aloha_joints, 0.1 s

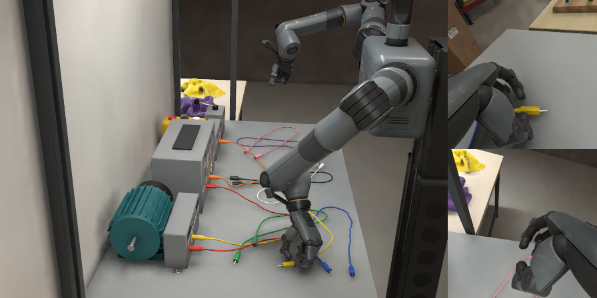R joints 99 121 -110 123 -114 81 -41, 411 -471 203, 36 5 -93, -29 -94 -17, 10, tips 17 28 108, 26 64 109, 6 44 75, -13 40 67. L joints 73 89 -116 115 -119 77 18, 326 447 9, 31 22 -92, 73 -68 8, 10, tips 17 -28 108, 26 -65 109, 6 -44 75, -13 -40 67. Torso joints 728. Base. Camera 388 1640 847, 9 -91 -40, -99 -11 1
[1.276, 1.556, -2.031, 2.010, -2.079, 1.349, 0.309, 0.10, 0.017, -0.028, 0.108, 0.026, -0.065, 0.109, 0.006, -0.044, 0.075, -0.013, -0.040, 0.067, 1.731, 2.111, -1.914, 2.149, -1.990, 1.416, -0.722, 0.10, 0.017, 0.028, 0.108, 0.026, 0.064, 0.109, 0.006, 0.044, 0.075, -0.013, 0.040, 0.067, 0.728, 0.000, 0.000, 0.000]

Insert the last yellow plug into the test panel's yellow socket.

[1.255, 1.525, -2.028, 1.981, -2.079, 1.333, 0.322, 0.10, 0.017, -0.028, 0.108, 0.026, -0.065, 0.109, 0.006, -0.044, 0.075, -0.013, -0.040, 0.067, 1.731, 2.110, -1.915, 2.148, -1.990, 1.415, -0.722, 0.10, 0.017, 0.028, 0.108, 0.026, 0.064, 0.109, 0.006, 0.044, 0.075, -0.013, 0.041, 0.066, 0.728, 0.000, 0.000, 0.000]
